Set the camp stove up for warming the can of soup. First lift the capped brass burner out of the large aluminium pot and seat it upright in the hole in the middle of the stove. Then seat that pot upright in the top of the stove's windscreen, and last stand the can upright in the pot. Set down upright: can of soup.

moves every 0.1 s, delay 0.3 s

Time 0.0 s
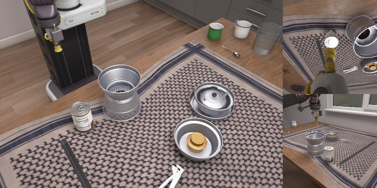C546 R433615415500600500577500564040e427574439

hold
R509503497
R522508492
R538513485
R548516481
R555518479
R556519479
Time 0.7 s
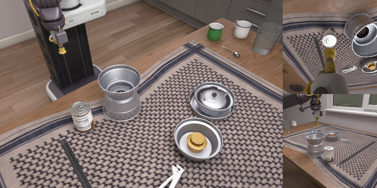C546 R440618413500600500577500564040e434576436

R556519479
R555519479
R556519479
R556519478
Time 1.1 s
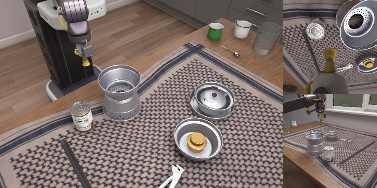C546 R462625405500600500577500564040e453582427

R555518479
R556518479
R556519479
R556519479
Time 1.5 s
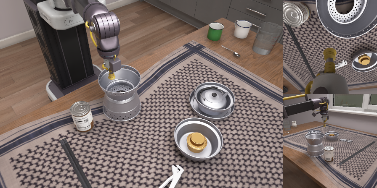C546 R481632397500600500577500564040e468587421

R555519479
R555518479
R555518479
R555519478
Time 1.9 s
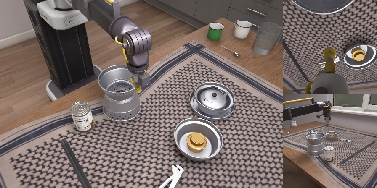C546 R506640388500600500577500564040e494595410

R556519479
R556519478
R555520479
R554521479
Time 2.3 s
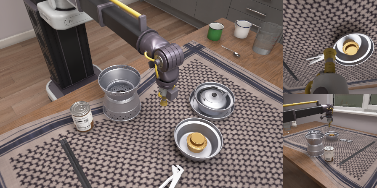C546 R526647381500600500577500564040e509599403

R547524483
R534527487
R519522493
R508511497
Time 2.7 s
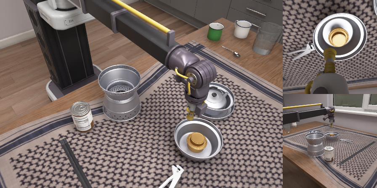C546 R550656372500600500577500564040e535609392

hold
hold
hold
R501512500500500500460
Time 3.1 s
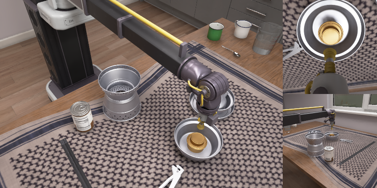C546 R555662370500600500577500564040e539614390

R501524500
R502536500
R502538500
R501533500
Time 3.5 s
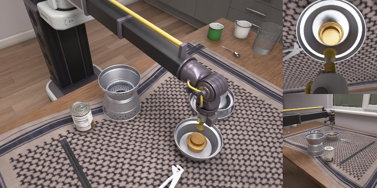C546 R555667370500600500577500564040e540618390

R501523500
R500511500
hold
hold
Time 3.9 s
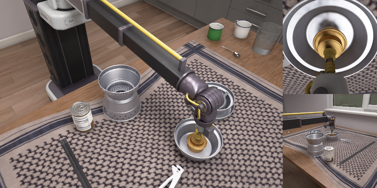C546 R556679370500600500577500564000e540629390

R500493500
R500482500
R499465501
R497456502
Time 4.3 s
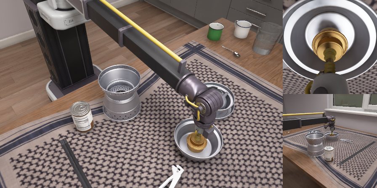C546 R556679370500600500577500564000e540629390

R495457503
R493468504
R495482503
hold
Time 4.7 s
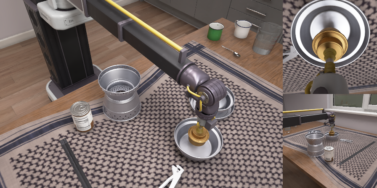C546 R555666371500600500577500564000e540620390

R500499500
hold
hold
R494489505
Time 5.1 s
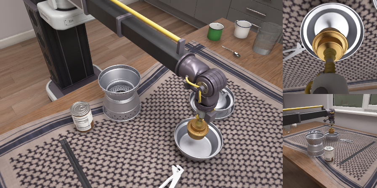C546 R553660372500600500577500564000e538612391

R486477510
R474465518
R466463524
R459466529
R455469531
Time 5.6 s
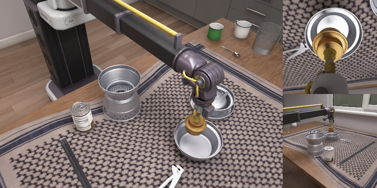C546 R548652375500600500577500564000e533605395

R453474533
R452477533
R452480534
R451481534
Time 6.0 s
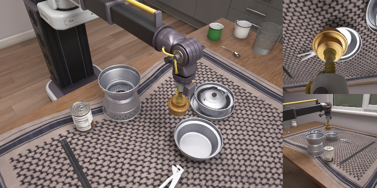C546 R534641385500600500577500564000e521596404

R451482535
R451483534
R451484534
R450487534
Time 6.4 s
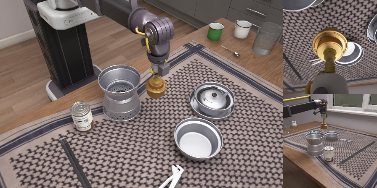C546 R514633399500600500577500564000e502589417

R451493535
R453501533
R464512525
R479520515
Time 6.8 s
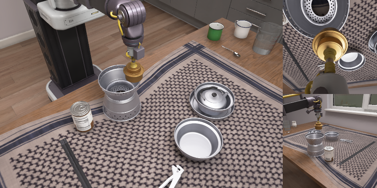C546 R492627414500600500577500564000e479584435

R492516506
R497507502
hold
hold
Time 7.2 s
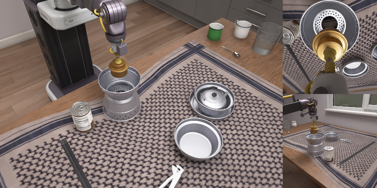C546 R482633421500600500577500564000e469589443

R501512499
R501526499
R501541498
R501548498
R501551499
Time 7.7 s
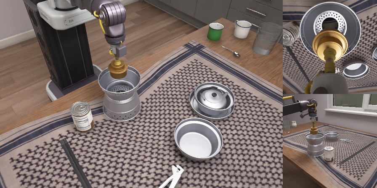C546 R482635421500600500577500564000e469590443

R501549500
R500538500
R500528500
R500521500
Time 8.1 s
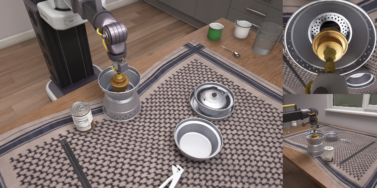C546 R482655420500600500577500564000e470610442

R500519500
R500518500
R500516500
R500510500
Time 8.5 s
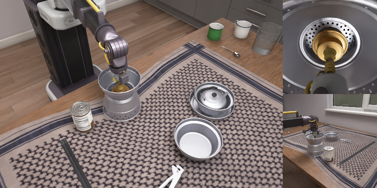C546 R482667420500600500577500564000e470618442

hold
hold
R500502500500500500530
hold
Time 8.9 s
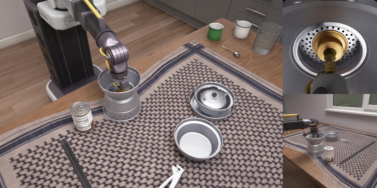C546 R482671420500600500577500564000e470622442

hold
hold
hold
hold
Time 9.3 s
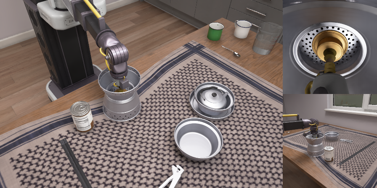C546 R482672420500600500577500564040e470622442

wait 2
R500487499
R502473498
R506457495
R512451492
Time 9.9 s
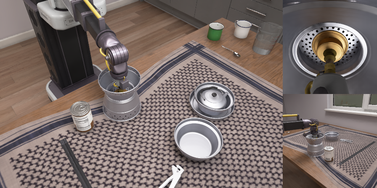C546 R482672420500600500577500564040e470622442

R521451486
R529458480
R538470474
R543482470
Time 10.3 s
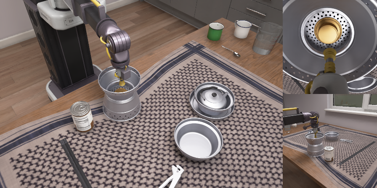C546 R485655418500600500577500564040e472610440

R546493468
R547500467
R547505467
R546507467
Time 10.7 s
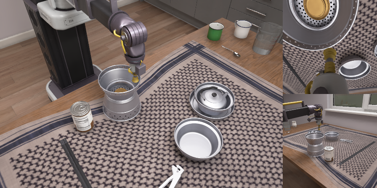C546 R500644408500600500577500564040e485598431

R547509467
R547510468
R546511468
R546513468
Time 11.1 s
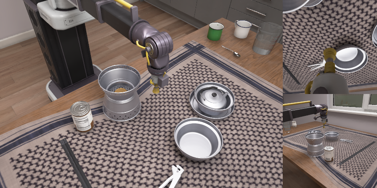C546 R522646393500600500577500564040e507600414

R545516469
R543519470
R540526472
R536533475
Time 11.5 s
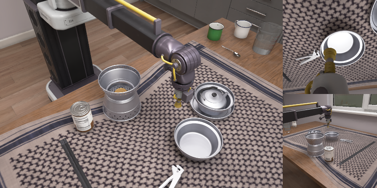C546 R540652381500600500577500564040e525604401

R525535483
R515532490
R505521496
hold
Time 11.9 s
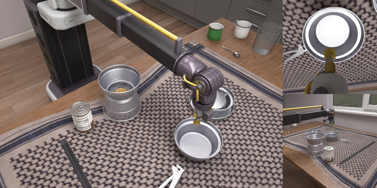C546 R554663371500600500577500564040e539615391

hold
hold
hold
R501516500500500500460
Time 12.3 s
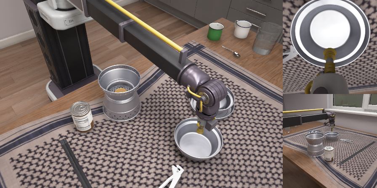C546 R555669370500600500577500564040e540620390

R501533500
R502550500
R501554500
R500547500
R500532500
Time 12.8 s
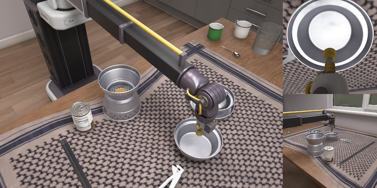C546 R556677370500600500577500564040e540629390

R499514500
hold
hold
R500493500
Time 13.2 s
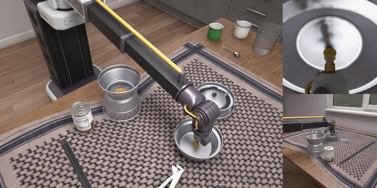C546 R556692370500600500577500564000e541641390

R500482500
R499465501
R498455502
R495458503
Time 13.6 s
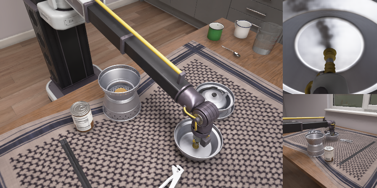C546 R556692370500600500577500564000e540639390

R494468504
R495482503
hold
hold
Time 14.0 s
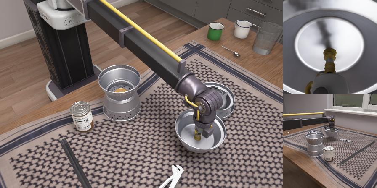C546 R555676371500600500577500564000e539625391

hold
hold
R495489504
R488478509
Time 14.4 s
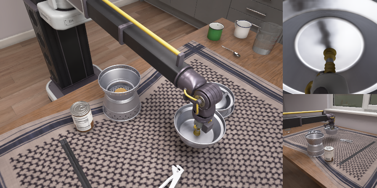C546 R554673372500600500577500564000e538624391

R478467516
R470464521
R465465524
R461467527
R459472528
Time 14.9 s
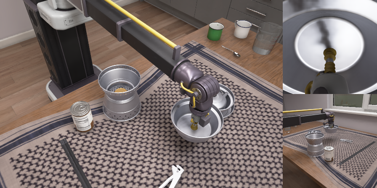C546 R548665376500600500577500564000e531614397

R457473529
R457477530
R457478531
R456480531
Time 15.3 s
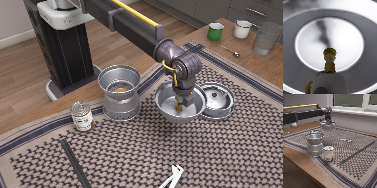C546 R535653385500600500577500564000e520606405

R455481531
R454482531
R455484532
R454487532
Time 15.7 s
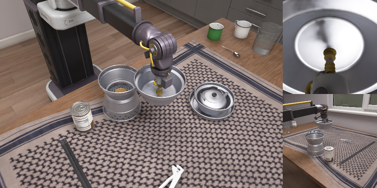C546 R515644398500600500577500564000e499597420

R454491532
R456501531
R461511527
R472520519
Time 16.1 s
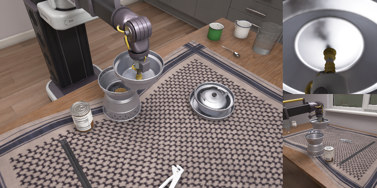C546 R497638411500600500577500564000e481592433

R484524511
R495517504
R499507501
hold
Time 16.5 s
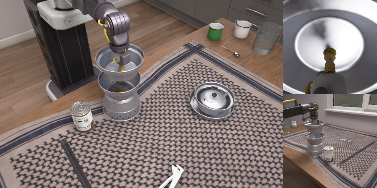C546 R483643420500600500577500564000e470598442

hold
R500511499
R500523500
R500534500
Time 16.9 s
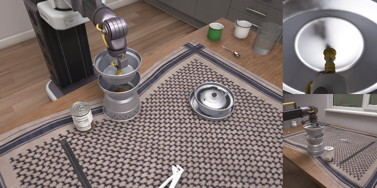C546 R482646421500600500577500564000e470600442

R500536500
R500531500
R500522500
R500510500
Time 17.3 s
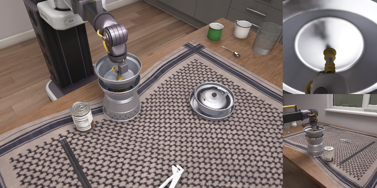C546 R482656421500600500577500564000e470610442

hold
hold
R500502500500500500530
hold
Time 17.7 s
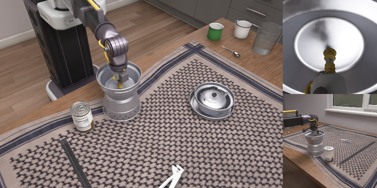C546 R482663421500600500577500564000e470614442

hold
hold
hold
hold
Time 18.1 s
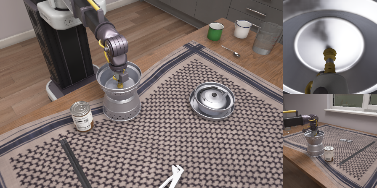C546 R482663421500600500577500564040e470614442

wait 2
R499488499
R497475498
R491461494
R485457490
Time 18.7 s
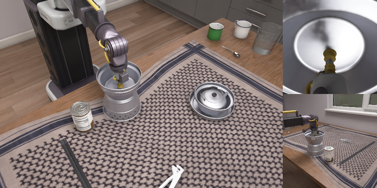C546 R482663421500600500577500564040e470615442

R475460483
R467468477
R460480472
R457490470
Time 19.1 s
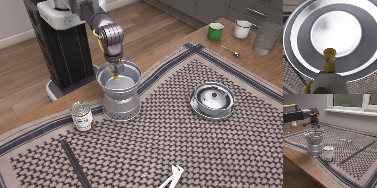C546 R478648418500600500577500564040e467603440

R455497470
R455500469
R455506469
R458511471
